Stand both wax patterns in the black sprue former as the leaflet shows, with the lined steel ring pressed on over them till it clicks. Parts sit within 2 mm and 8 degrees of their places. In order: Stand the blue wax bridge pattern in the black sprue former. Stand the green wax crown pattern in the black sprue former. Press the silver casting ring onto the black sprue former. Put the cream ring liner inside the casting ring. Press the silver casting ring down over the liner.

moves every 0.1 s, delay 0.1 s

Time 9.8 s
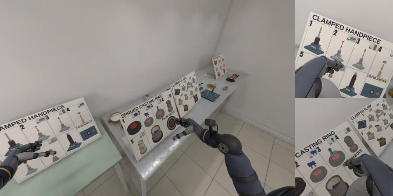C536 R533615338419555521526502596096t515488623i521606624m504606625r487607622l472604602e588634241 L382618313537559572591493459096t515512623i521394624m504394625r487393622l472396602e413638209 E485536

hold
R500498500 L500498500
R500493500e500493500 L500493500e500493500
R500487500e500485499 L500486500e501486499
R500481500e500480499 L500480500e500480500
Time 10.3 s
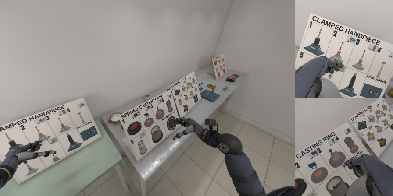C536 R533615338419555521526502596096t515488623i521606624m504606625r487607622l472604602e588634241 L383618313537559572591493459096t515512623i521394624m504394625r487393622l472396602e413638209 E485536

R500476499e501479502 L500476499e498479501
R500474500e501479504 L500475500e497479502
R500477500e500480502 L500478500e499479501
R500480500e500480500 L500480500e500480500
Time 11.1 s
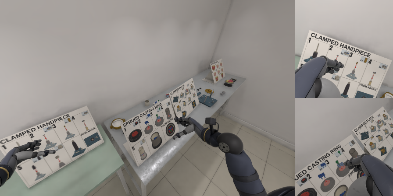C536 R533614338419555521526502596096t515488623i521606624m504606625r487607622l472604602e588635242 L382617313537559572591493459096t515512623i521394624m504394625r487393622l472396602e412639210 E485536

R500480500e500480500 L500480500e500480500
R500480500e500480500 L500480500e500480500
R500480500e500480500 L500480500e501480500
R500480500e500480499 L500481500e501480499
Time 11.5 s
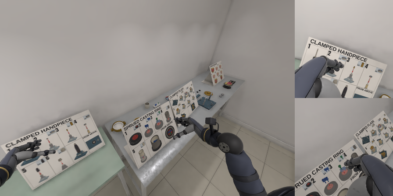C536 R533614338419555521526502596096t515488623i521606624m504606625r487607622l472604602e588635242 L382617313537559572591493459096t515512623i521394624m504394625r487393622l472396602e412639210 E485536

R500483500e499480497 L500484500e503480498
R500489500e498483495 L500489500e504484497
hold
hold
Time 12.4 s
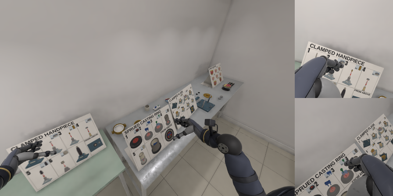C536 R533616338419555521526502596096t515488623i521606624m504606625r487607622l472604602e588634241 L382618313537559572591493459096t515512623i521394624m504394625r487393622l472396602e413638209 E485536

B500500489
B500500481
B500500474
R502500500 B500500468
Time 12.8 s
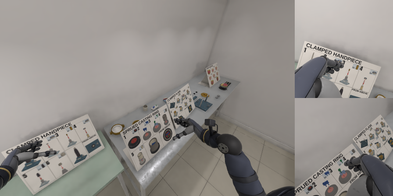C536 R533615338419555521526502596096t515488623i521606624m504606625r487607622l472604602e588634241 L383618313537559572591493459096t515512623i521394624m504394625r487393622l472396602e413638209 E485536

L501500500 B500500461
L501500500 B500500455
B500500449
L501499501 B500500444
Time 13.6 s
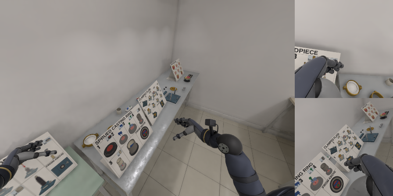C536 R533615338419555521526502596096t515488623i521606624m504606625r487607622l472604602e588634241 L383618313537559572591493459096t515512623i521394624m504394625r487393622l472396602e413638209 E485536

B500500422
L501500500 B500500420
B500500418
B500500417
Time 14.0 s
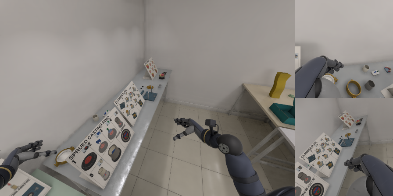C536 R533616338419555521526502596096t515488623i521606624m504606625r487607622l472604602e589634237 L383618314537559572591493459096t515512623i521394624m504394625r487393622l472396602e413638212 E485536

B500500416
B500500416
B500500417
B500500418
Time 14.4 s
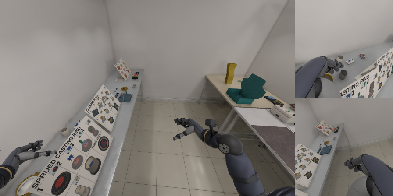C536 R533616338419555521526502597096t515488623i521606624m504606625r487607622l472604602e588634240 L383618314537559572591493459096t515512623i521394624m504394625r487393622l472396602e413638210 E485536

B500500419
B500500422
B500500425
B500500429
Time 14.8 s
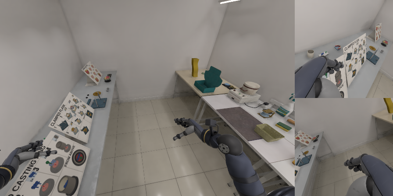C536 R533616338419555521526502596096t515488623i521606624m504606625r487607622l472604602e589634238 L383618314537559572591493459096t515512623i521394624m504394625r487393622l472396602e413638212 E485536

B500500433
B500500437
L499500499 B500500442
B500500448
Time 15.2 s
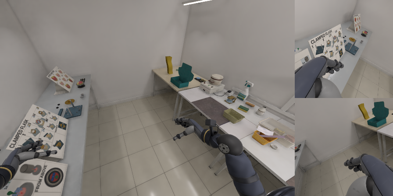C536 R533616338419555521526502596096t515488623i521606624m504606625r487607622l472604602e588634240 L383618314537559572591493459096t515512623i521394624m504394625r487393622l472396602e413638210 E485536

B500500454
R499500500 B500500461
B500500467
L499500499 B500500474
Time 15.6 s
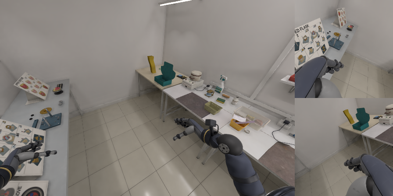C536 R533616338419555521526502597096t515488623i521606624m504606625r487607622l472604602e588634239 L383618313537559572591493459096t515512623i521394624m504394625r487393622l472396602e413638210 E485536

B500500480
R499500500 B500500488
L499500499
B503500503
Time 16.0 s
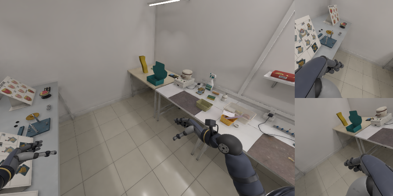C536 R533616338419555521526502596096t515488623i521606624m504606625r487607622l472604602e588634240 L383618313537559572591493459096t515512623i521394624m504394625r487393622l472396602e413638209 E485536

R499499500 B510500512
B519500521
R498501504 B527501530
L498502504 B534501539
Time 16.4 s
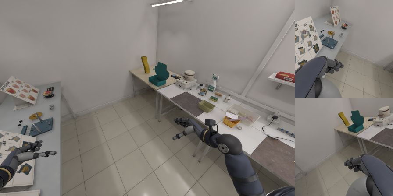C536 R533615339419555521526502596096t515488623i521606624m504606625r487607622l472604602e586634245 L382618313537559572591493459096t515512623i521394624m504394625r487393622l472396602e412638211 E485536

B540502546
B547502552
R498500500 B553503558
B557503564
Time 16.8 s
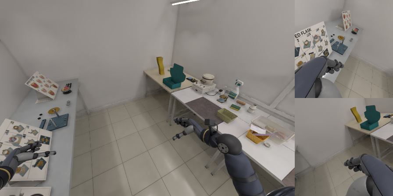C536 R533615339419555521526502596096t515488623i521606624m504606625r487607622l472604602e587634241 L382618313537559572591493459096t515512623i521394624m504394625r487393622l472396602e412638209 E485536

L498501502 B562504569
B566505573
L498501500 B568505576
B569505576
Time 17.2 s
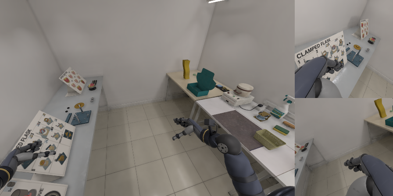C536 R532616338419555521526502597096t515488623i521606624m504606625r487607622l472604602e585634247 L382618313537559572591493459096t515512623i521394624m504394625r487393622l472396602e411638210 E485536

L498500499 B570505577
B571505578
B570505577
B567505575
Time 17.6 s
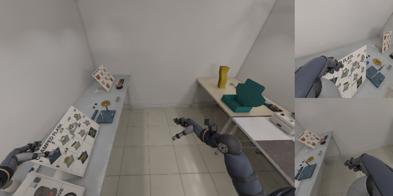C536 R532616338419555521526502597096t515488623i521606624m504606625r487607622l472604602e585634247 L382618313537559572591493459096t515512623i521394624m504394625r487393622l472396602e412638210 E485536

B564505571
B561504566
B556504561
B551504556
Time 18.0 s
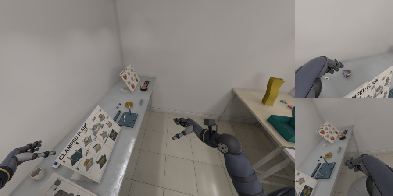C536 R532616338419555520526502597096t515488623i521606624m504606625r487607622l472604602e586634246 L382618312537559572591493459096t515512623i521394624m504394625r487393622l472396602e412638209 E485536

B545503549
B538502540
L501499499 B531502533
B524502525
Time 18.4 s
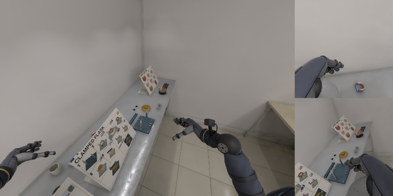C536 R533616338419555520526503597096t515488623i521606624m504606625r487607622l472604602e587634243 L382619312537559572591492459096t515512623i521394624m504394625r487393622l472396602e413638208 E485536

R502499497 B516501516
L502499498 B508501507
hold
R502499497
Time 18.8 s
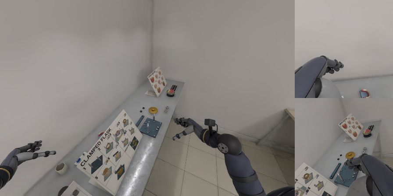C536 R533616338419555521526502597096t515488623i521606624m504606625r487607622l472604602e588634240 L383619313538559572591492459096t515512623i521394624m504394625r487393622l472396602e413638208 E485536

hold
hold
hold
hold
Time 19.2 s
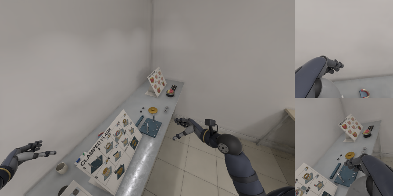C536 R533615338419555521526502596096t515488623i521606624m504606625r487607622l472604602e588634241 L382618313537559572591493459096t515512623i521394624m504394625r487393622l472396602e413638209 E485536

hold
hold
E503501
E519504
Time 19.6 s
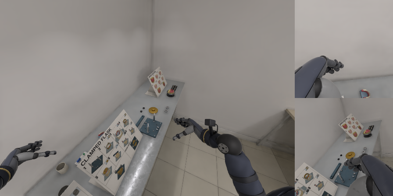C536 R533615338419555521526502596096t515488623i521606624m504606625r487607622l472604602e588634241 L383618313537559572591493459096t515512623i521394624m504394625r487393622l472396602e413638209 E485536

E547511
E581518
E611525
E630529
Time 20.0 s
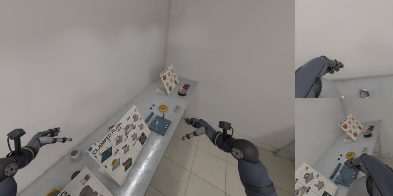C539 R556614328426555538547502588096t515488623i521606624m504606625r487607622l472604602e588633220 L404617336552559562579493440096t515512623i521394624m504394625r487393622l472396602e410637228 E498539

E636531
E628529
E606524
E572517
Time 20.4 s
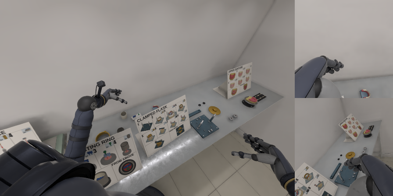C546 R599612281458555572587502549096t515488623i521606624m504606625r487607622l472604602e568630174 L476615371577559524534493406096t515512623i521394624m504394625r487393622l472396602e423634276 E530546

hold
hold
hold
hold
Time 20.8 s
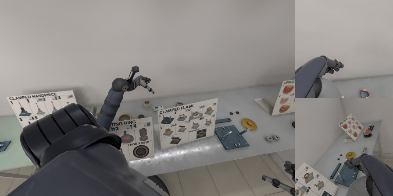C549 R607611262472555579595502532096t515488623i521606624m504606625r487607622l472604602e557630162 L502614372580559509517493402096t515512623i521394624m504394625r487393622l472396602e433634289 E541549

hold
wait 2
Le490496503
Le472487509
Le460480513
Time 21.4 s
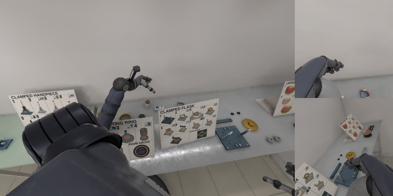C549 R607611262472555579595502532096t515488623i521606624m504606625r487607622l472604602e556629162 L502614373580559509516493402096t515512623i521394624m504394625r487393622l472396602e427631291 E541549

Le459475515
Le461472516
Le464470517
Le467468517
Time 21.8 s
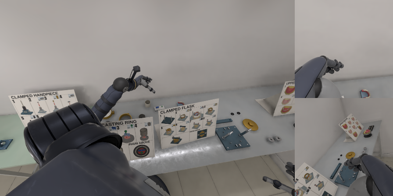C549 R607611262472555579595502532096t515488623i521606624m504606625r487607622l472604602e557630162 L503614372580559509516493402096t515512623i521394624m504394625r487393622l472396602e414623296 E541549

Le471466518
Le474464518
Le477463518
Le481462518
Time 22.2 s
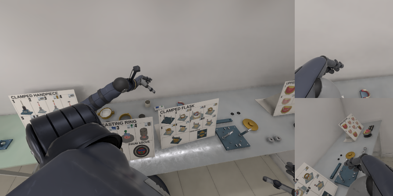C549 R607611262472555579595502532096t515488623i521606624m504606625r487607622l472604602e556630162 L502614372580559509516493402096t515512623i521394624m504394625r487393622l472396602e401608304 E541549

Le485463517
Le491474512
hold
hold
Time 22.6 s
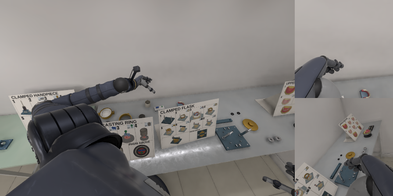C549 R607611262472555579595502532096t515488623i521606624m504606625r487607622l472604602e556630162 L502614372580559509516493402096t515512623i521394624m504394625r487393622l472396602e395593311 E541549

hold
hold
Li498500500m500512501r500507501l500501500
Li496500500m500543488r500533498l502518507
Li495500500m502558464r502561474l505549500
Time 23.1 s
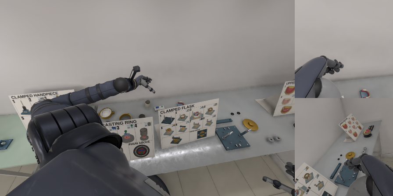C549 R607611262472555579595502532096t515488623i521606624m504606625r487607622l472604602e556630162 L502614372580559509516493402094t515512623i519394624m504412625r487405623l472400604e395593311 E541549

Lm502543455r502554453l507562474
Li498500500m502519466r504530452l505543455
Lr502507473l503514462
Lm500502493r500501492l501500480
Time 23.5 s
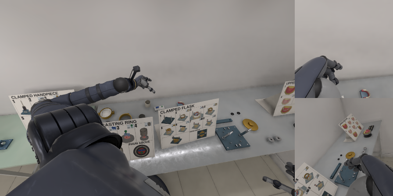C549 R607611262472555579595502532096t515488623i521606624m504606625r487607622l472604602e556630162 L502614372580559509516493402072t515512623i516395624m506456579r490460572l478461567e395593311 E541549

Lm500501495r500500495
L501502501500502501500t500493501i500507501l501500496
L503507503500505504500t500488501i500511501
L506513505501509508500t500487501i500513501
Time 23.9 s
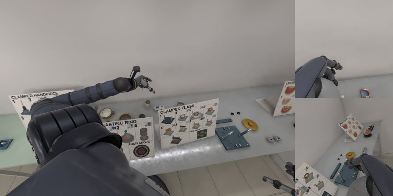C549 R607611262472555579595502532096t515488623i521606624m504606625r487607622l472604602e556630162 L503615373580560507514493401065t515508624i515399625m506457574r490460567l479461560e395593311 E541549

L507518508502511510500t500487500i500513500
L508521509504512511500t500487500i500514500
L508523509506513511500t500487500i500513500
L508525509507513511500t500487500i500512500
